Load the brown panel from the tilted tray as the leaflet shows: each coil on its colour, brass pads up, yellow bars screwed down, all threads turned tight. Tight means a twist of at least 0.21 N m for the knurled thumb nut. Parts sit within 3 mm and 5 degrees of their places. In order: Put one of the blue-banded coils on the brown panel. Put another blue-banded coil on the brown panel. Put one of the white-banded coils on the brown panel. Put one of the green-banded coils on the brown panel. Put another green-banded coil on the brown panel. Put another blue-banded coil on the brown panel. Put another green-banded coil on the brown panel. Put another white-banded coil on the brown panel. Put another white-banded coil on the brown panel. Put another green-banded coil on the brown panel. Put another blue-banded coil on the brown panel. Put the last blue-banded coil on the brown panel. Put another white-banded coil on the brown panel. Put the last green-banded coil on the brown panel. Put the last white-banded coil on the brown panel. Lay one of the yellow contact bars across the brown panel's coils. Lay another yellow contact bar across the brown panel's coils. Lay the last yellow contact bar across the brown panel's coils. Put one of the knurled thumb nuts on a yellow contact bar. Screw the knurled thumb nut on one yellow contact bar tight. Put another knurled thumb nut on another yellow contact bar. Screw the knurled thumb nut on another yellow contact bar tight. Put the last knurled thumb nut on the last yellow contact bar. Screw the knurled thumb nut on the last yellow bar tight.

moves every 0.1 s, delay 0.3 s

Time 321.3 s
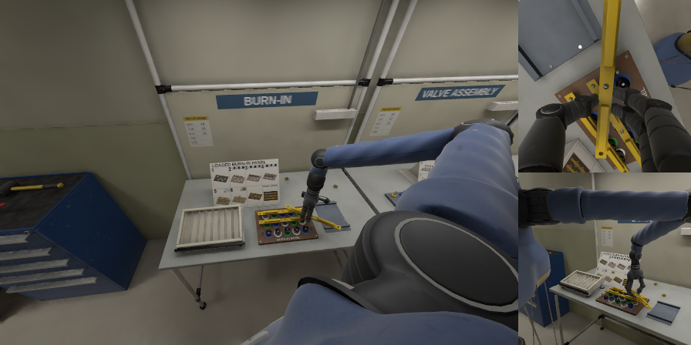C540 R559695395501600500461501408016t500481676i515520678m485519677e647559360

R460496481500482500500e471497527
R459501481500481500500e467500529
R464508482499482500500e468504526
R478512489499486500500e479506516
R491513494500491500500e489505508
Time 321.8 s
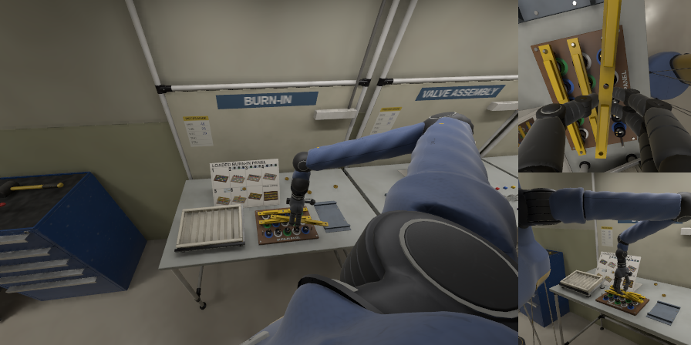C540 R538693385501600500494501400016t500481676i515520678m485519677e631559375

R498510497500496501500
R500505498
R501501498
R500500498500500500500
R499500499
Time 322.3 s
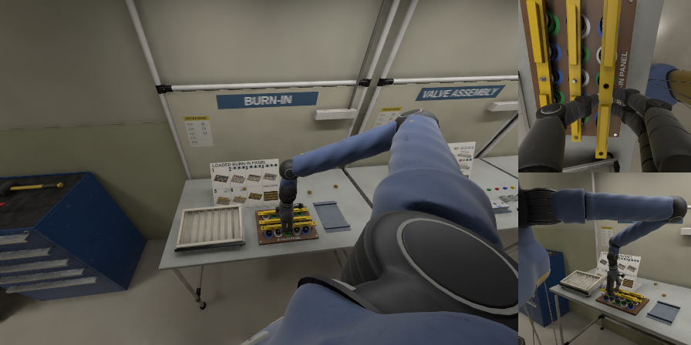C540 R531700381501600500513500401016t500481676i515520678m485519677e624561380

hold
R499499499
hold
hold
hold
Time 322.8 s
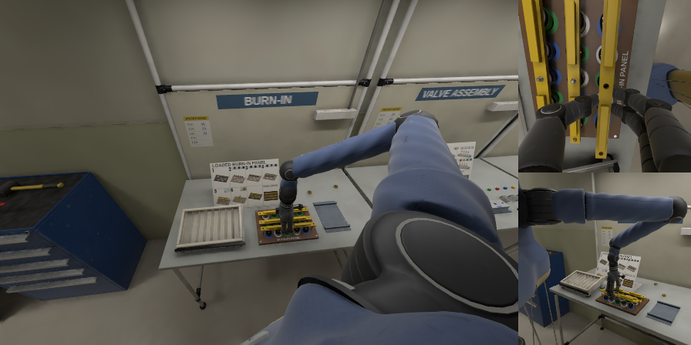C540 R531701382501600500513500401016t500481676i515520678m485519677e624562381

R499499498501500499500
R498501498
R498502498500500499500
R499502499
R500501499
R500500499
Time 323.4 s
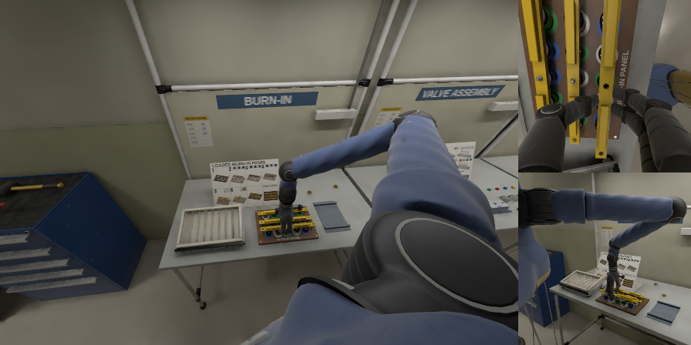C540 R530702381502600500513500401016t500481676i515520678m485519677e622562382

hold
R500499498
hold
hold
hold
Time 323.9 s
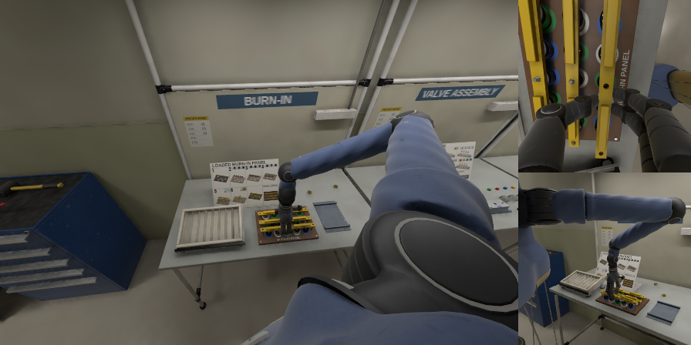C540 R530703381502600500513500401016t500481676i515520678m485519677e622563382

R499499499
R499501499
R499502499
R500502498
R500502498
R500503498500499499500
R500502499t500515494i500486495
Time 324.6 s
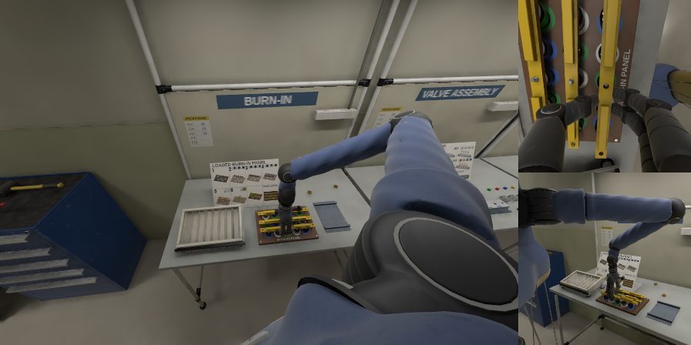C540 R530704382502600500513500401016t500481676i515520678m485519677e621563382

R500501499500501500500
R500500498501501500500
R500500498501499500500
R499500498500499500500
R499500499
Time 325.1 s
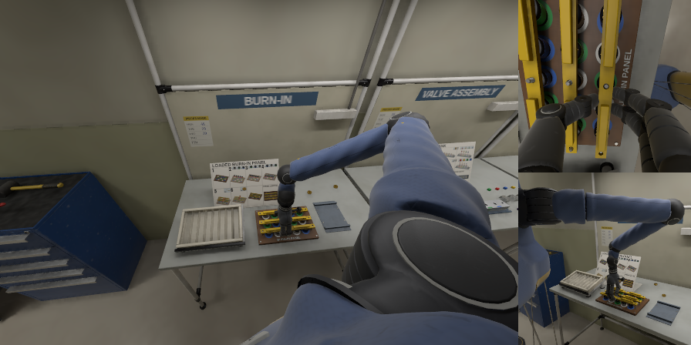C540 R530707381503600500512499401016t500481676i515519678m485519677e621564383

R499500499
R500501499
hold
hold
Rt500512496i500489496m500491497
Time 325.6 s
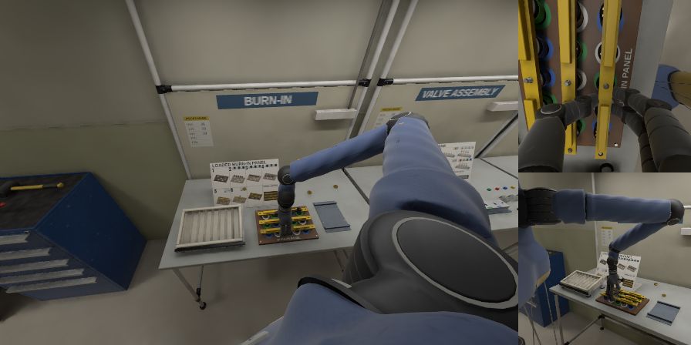C540 R530707381503600500513500401016t500480676i515519678m485519677e620564383

Rt500504499i500496499m500497499
Rt500499500i500501500m500501500
Rt500498499i500502500m500502500
Rt500497499i500503500m500503500
Ri500503500m500503501
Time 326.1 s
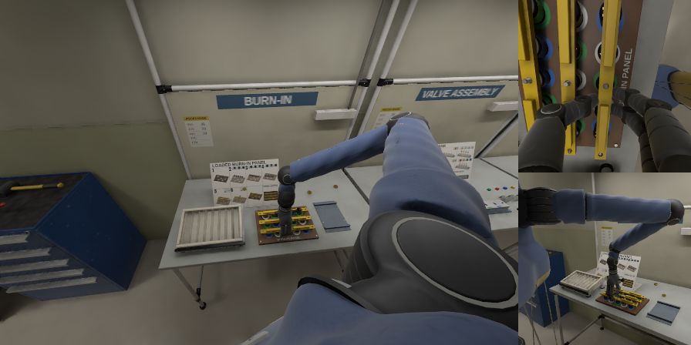C540 R530707381503600500513499401018t500479677i515520678m485519677e620564383

Ri500503500
Rm500502500
R499497499m500502500
R500489498
R500478499m500501500
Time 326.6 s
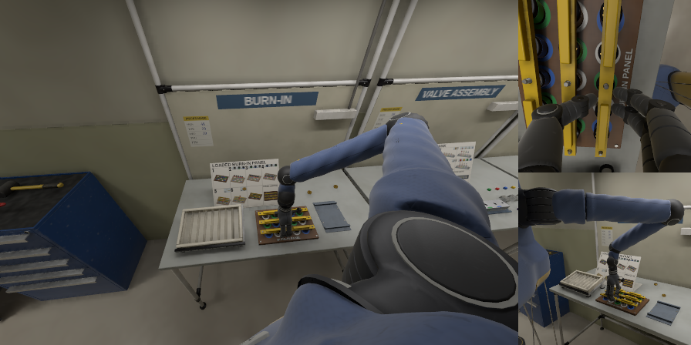C540 R530708381503600500513500401025t500476676i515524678m485523677e620564383

R504467504t500498500m500499500e516486491
R508463511500499500500t500494501i500505500m500504501
R517471523t500494501m500505501
R525484533500498500500
R530496540t500498500
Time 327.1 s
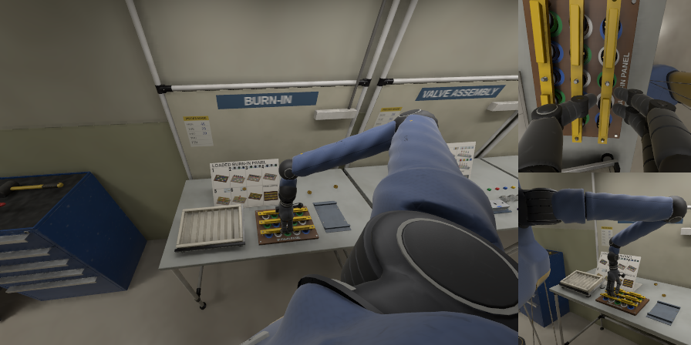C540 R532695384502600500514500401029t500474676i515525678m485525677e626560379

R531504542500498500500
R531507542500498500500t500499500
R530506541
R530505540501499500500e506499495
R531506540501498500500e502499498
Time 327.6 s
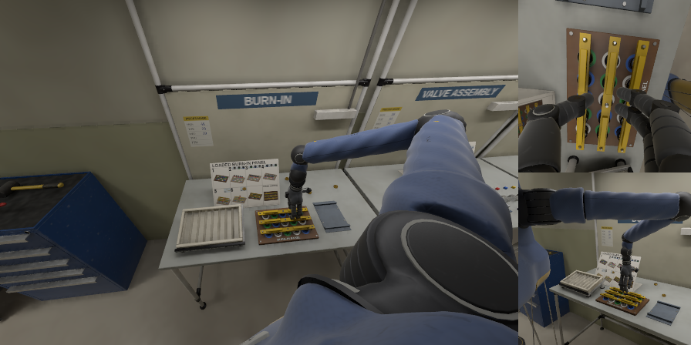C540 R547694406502600499517499402037t500470676i515529678m485529678e636559371

R531506541501498501500e500500500
R531507541
R530506541501498500500
R530506541501498500500
R530506541501498500500
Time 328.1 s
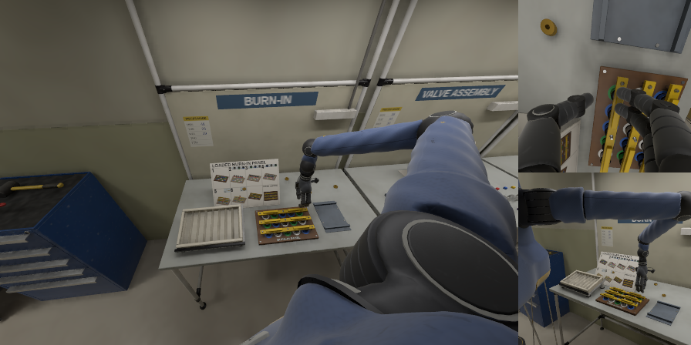C540 R563699429501600499520499402037t500469676i515529678m485529678e637558370

R530506540
R529507539501499500500e484501513
R527509537501499500500
R519510527502498500500
R511512514
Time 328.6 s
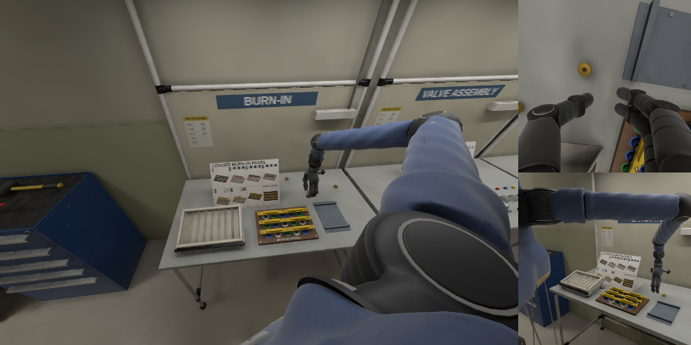C540 R579703451500600498523498403037t500469676i515529678m485529678e632559374

R505508505
R501504500
R499502498
R499501498
hold
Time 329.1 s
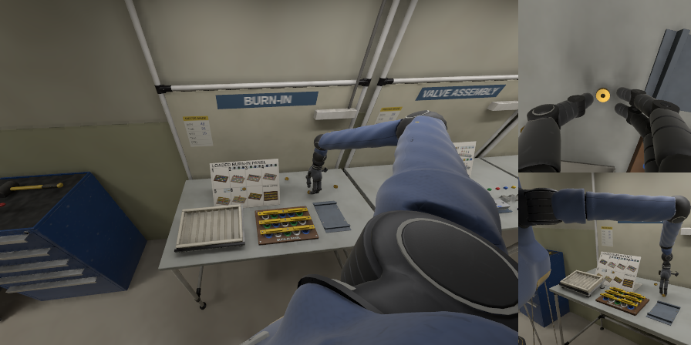C540 R585709460500600499525499403037t500469676i515529678m485529678e627561378

R500499499
hold
hold
R500498498
hold
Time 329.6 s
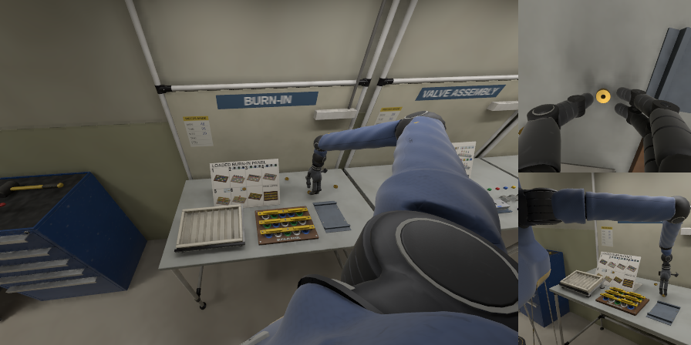C540 R585710460500600500525500403037t500469676i515529678m485529678e627562378

hold
R498500500
R496503502
R496506501
R498508499
R499508498
R500507498
R500505498
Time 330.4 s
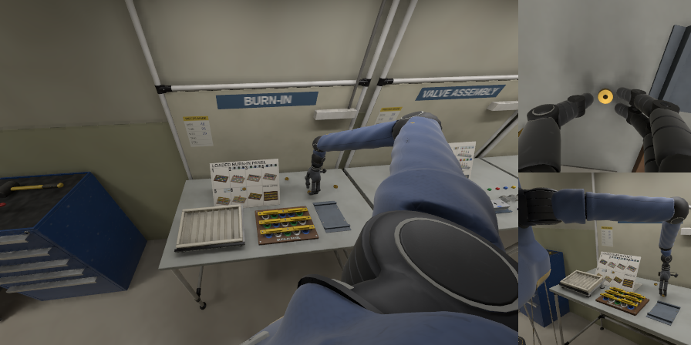C540 R584712461500600500525500403037t500469676i515529678m485529678e625563379

R500503499
hold
hold
Rt500507500i500492500m500492500
Rt500511500i500488500m500488500
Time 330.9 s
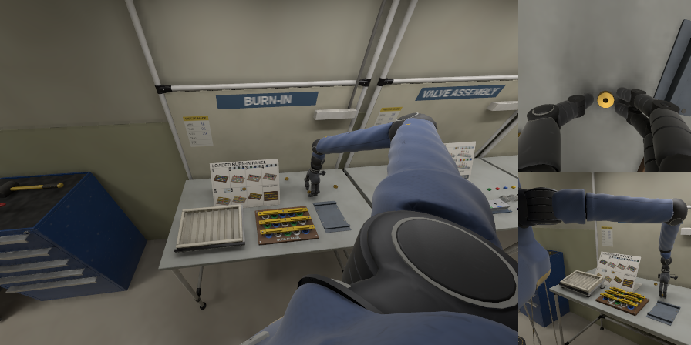C540 R584716461500600500525500403037t500470676i515529678m485529678e624564381

Rt500511500i500488500m500488500
Rt500501500i500499500m500499500
Rt500503499i500498499m500498499
Rt500507497i500495498m500496498
Rt500508497i500494498m500495498
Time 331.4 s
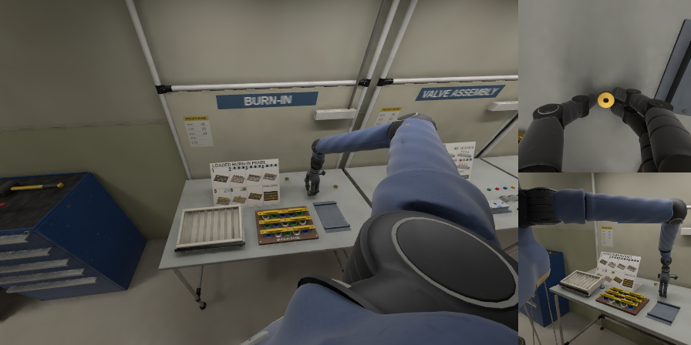C540 R584715461500600500525500403021t500477677i515521678m485520678e624564381

Rt500509497i500493498m500494498
Rm500494498
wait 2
R499491496
R495483492
R483481483500498500500
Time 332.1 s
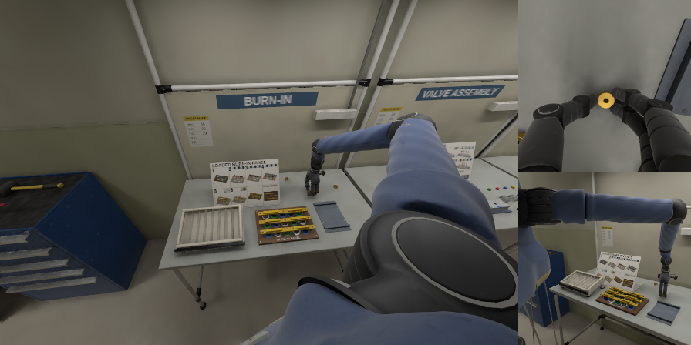C540 R584716461500600500525500403020t500478676i515520677m485520677e624564381

R471483473500497500500
R465485465499497500500e503494498
R462485464499496500500
R461485464499496500500
R462486463499497500500
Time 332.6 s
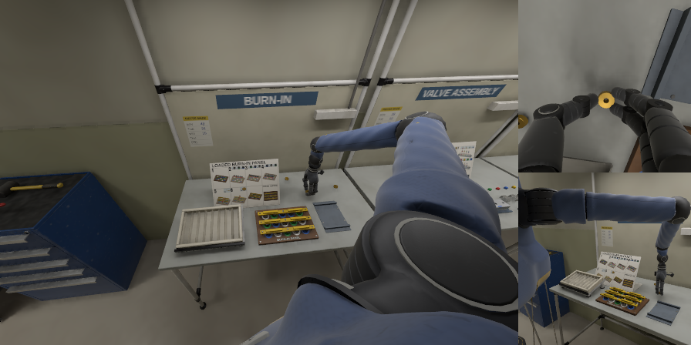C540 R576709452500600500527500404020t500478676i515520678m485520677e629561377

R462486463499497500500
R462486463499496500500e494497505
R461486463499496500500e494496505
R462486464499496500500e491498507
R462487464499496500500e490499508
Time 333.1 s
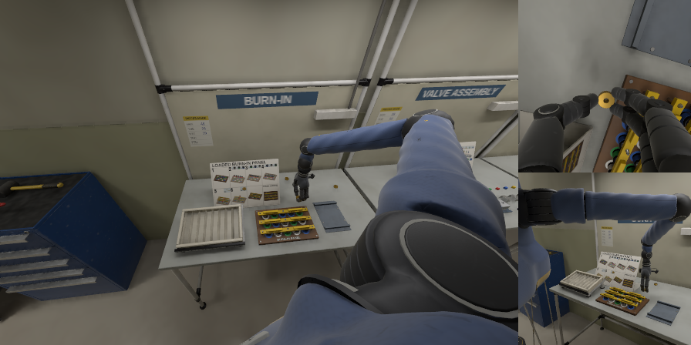C540 R555701433501600500534500406020t500478676i515520678m485520677e629559376

R464490466499497501500e488499509
R473497473499498500500
R484503483500498500500
R492506492
R498504497
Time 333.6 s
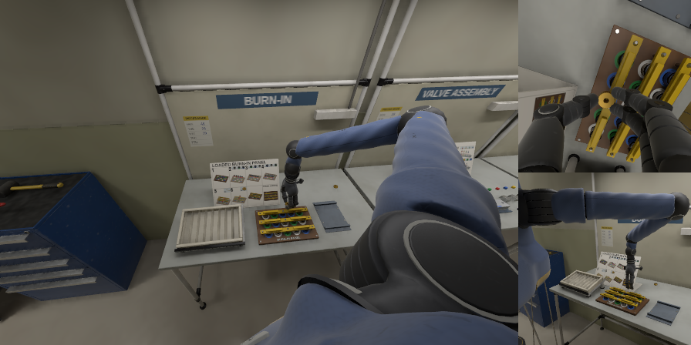C540 R536696415500600500540500408020t500478676i515520678m485520677e624558381

R500502499
R500501498
hold
R499499499
hold
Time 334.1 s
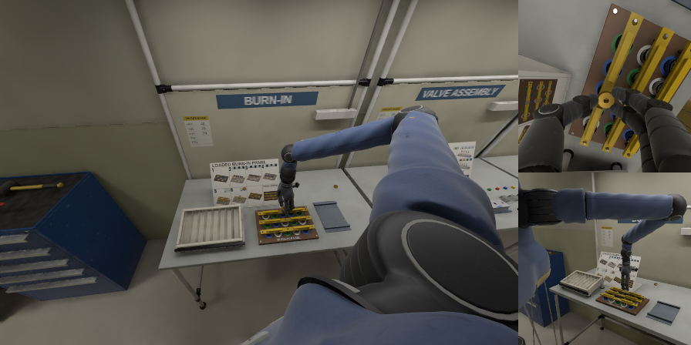C540 R533699412500600500541500409020t500478676i515520678m485520677e623559382

hold
hold
R499499499
R498500500
R498500500
R499501499
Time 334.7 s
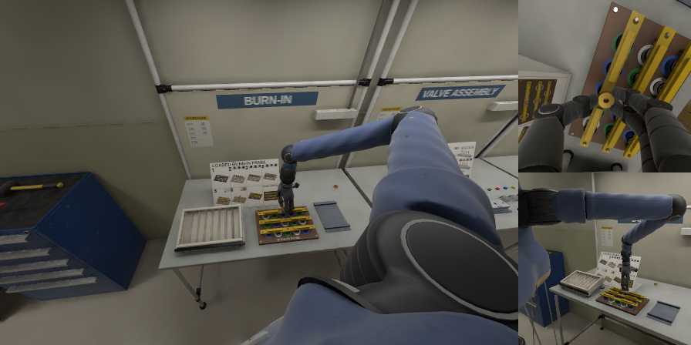C540 R533699412500600500541500409020t500478676i515520678m485520677e622559382

hold
R500500498
hold
R500499499
R500499499
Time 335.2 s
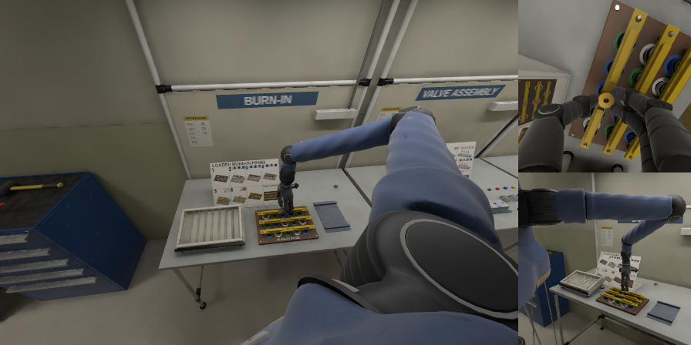C540 R533700413500600500541500409020t500478676i515520678m485520677e622559382

hold
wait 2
R500499498
R500500497
R500501498
R500501498
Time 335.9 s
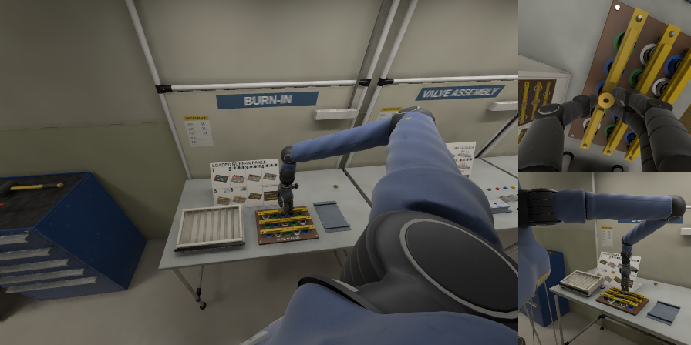C540 R533701413500600500541500409020t500478676i515520678m485520677e622560382

R500501498
R499500498
R499500498
R499500498
R499501498
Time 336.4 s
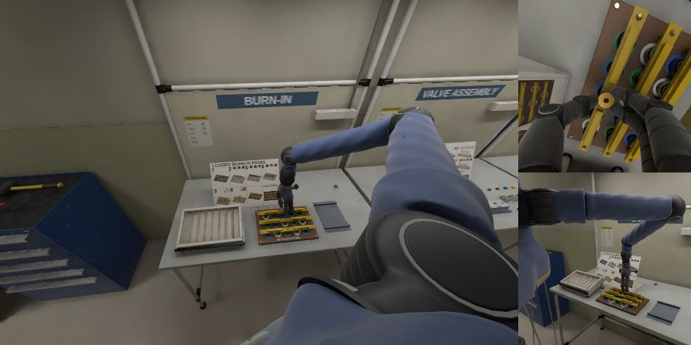C540 R533702412500600500541500409020t500478676i515520678m485520677e621560383

hold
R500501499
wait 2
R500501498500517500500
R500501498500533500500
R500500498500540500500e499503500
R500501498500538500500t500506498i500495498m500496499
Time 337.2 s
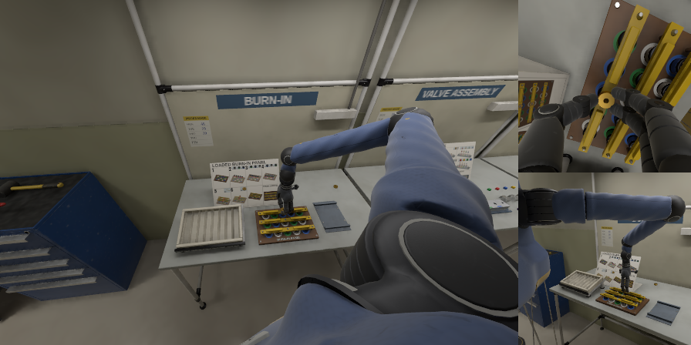C540 R533703413500600500539500408019t500478676i515520678m485520677e621561383

R499501498500524500500t500502500i500498500m500499500
R499500498500509500500t500499500i500501500m500501500
Rt500498500i500502500m500502500
Rt500497500i500503500m500503500
Rm500503500
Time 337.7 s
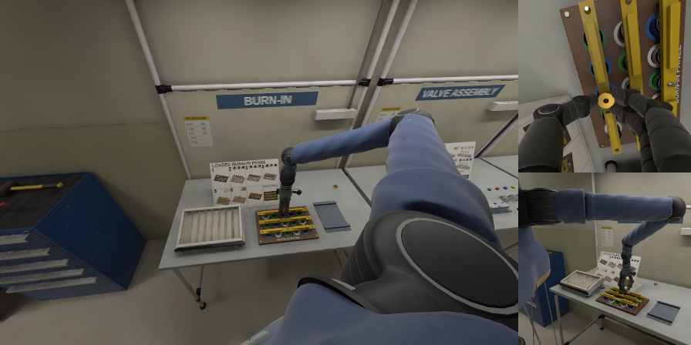C540 R533703413500600499483499401020t500477676i515520677m485520677e622561382

Ri500502500
Rt500501500
R500497499t500501500i500502500m500501500
R500491499t500499500m500502500
R500486498500497500500t500503501i500497501m500497501
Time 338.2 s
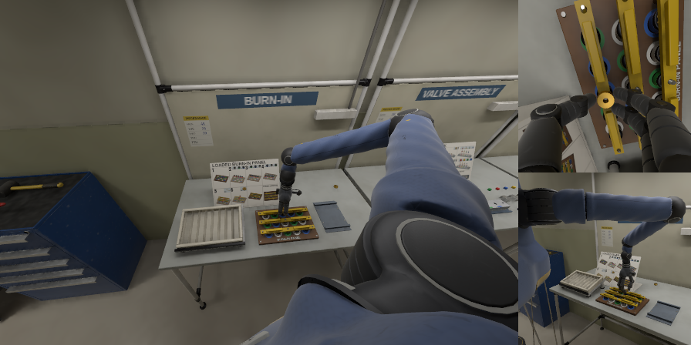C540 R533703412500600499483499402027t500474676i515524678m485523677e622561382

R500488498500480500500
R499495498500462500500t500504500i500496500e498495502
R499498499500453500500t500501500i500499500m500499500
R498498499500452500500t500502500i500498500m500498500
R499499498500452500500t500503499i500498499m500498499
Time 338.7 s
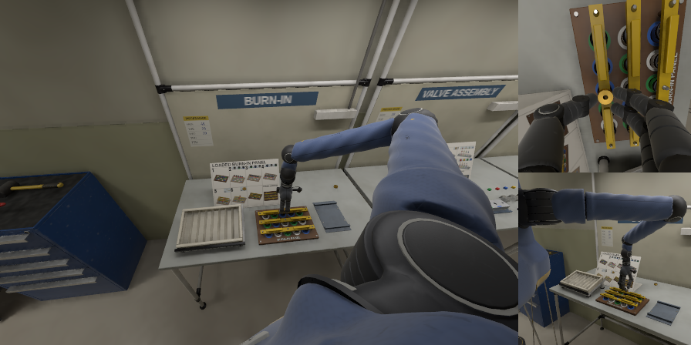C540 R533699412500600499512499401021t500478677i515522678m485521678e622559382

R499499498500452501500t500506498i500495498m500495498e497496502
R499498498500451501500t500501500i500499500m500499500
R499498498500451500500t500503500i500498500m500498500
R500499497500452500500t500505498i500496499m500496499
R500498498500452501500t500508497i500493498m500493498
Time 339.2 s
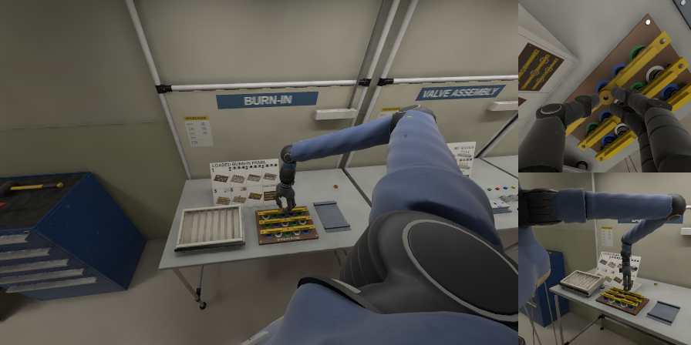C540 R532700412500600500585500448014t500482675i515518677m485518677e621558383

R500498498500452501500t500497501i500501501m500501501e498498501
R499498498500452500500
R498498499501451501500m500504501
R500498499500451501500e500497500
R501498498500459500500m500501500
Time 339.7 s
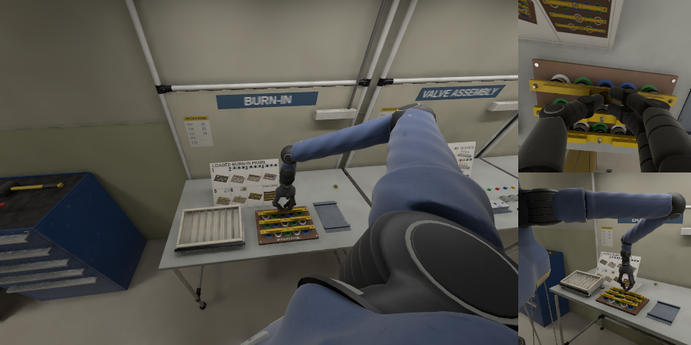C540 R532699412501600500594499535012t500483676i515517678m485517678e620557383

R499498498500478500500
R500499498m500499500
hold
hold
R500501498
